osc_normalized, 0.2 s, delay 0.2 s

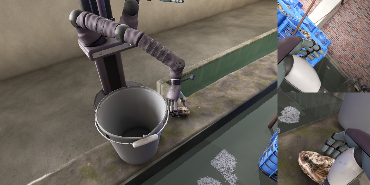R 750 83 26, 30 13 -94, 42 -91 1, 86, tips 15 -9 140, 21 92 140, 4 93 141, -13 93 136, -27 95 121. L 529 147 573, 78 -62 -8, -62 -78 -9, 114, tips 15 24 137, 21 -109 141, 4 -109 141, -13 -110 136, -28 -111 118. Camera 1179 -396 685, -69 35 -64, 52 85 -9

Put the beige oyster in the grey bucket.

[0.000, 0.000, 0.000, 0.000, 0.000, 0.000, -0.22, 0.001, 0.030, 0.000, 0.000, -0.024, 0.000, 0.000, -0.030, 0.000, 0.000, -0.024, 0.000, 0.000, -0.015, 0.000, 0.000, 0.000, 0.000, 0.000, 0.000, 0.000, -1.00, 0.000, 0.000, 0.000, 0.000, 0.000, 0.000, 0.000, 0.000, 0.000, 0.000, 0.000, 0.000, 0.000, 0.000, 0.000]
